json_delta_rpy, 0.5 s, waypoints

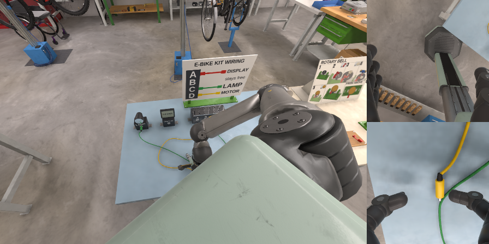R 239 -240 24, 0 0 -100, 93 -37 0, 51, tips 0 -35 132, 23 98 133, 0 34 133, -23 102 130. L 382 251 517, 0 0 -100, 0 -100 0, 126, tips 0 76 145, 23 -74 147, 0 -74 147, -23 -74 147. Base. Head -38 54. Camera 111 -46 762, 46 -37 -81, -62 -78 0

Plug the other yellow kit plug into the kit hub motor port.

{"right": {"position": {"x": 1.7, "y": 5.3, "z": -11.1}, "rotation": {"roll": 0.1, "pitch": 0.1, "yaw": 3.5}, "thumb": {"thumb_x": 0.0, "thumb_y": -0.1, "thumb_z": -0.2}, "index": {"index_x": 0.0, "index_y": 4.1, "index_z": -4.1}, "middle": {"middle_x": 0.0, "middle_y": 0.3, "middle_z": 0.1}, "ring": {"ring_x": 0.0, "ring_y": 0.3, "ring_z": -0.3}}, "left": {"position": {"x": -0.1, "y": 0.1, "z": -0.1}}, "base": {"forward": 0.1, "left": -0.1, "turn_left": 0.0}}
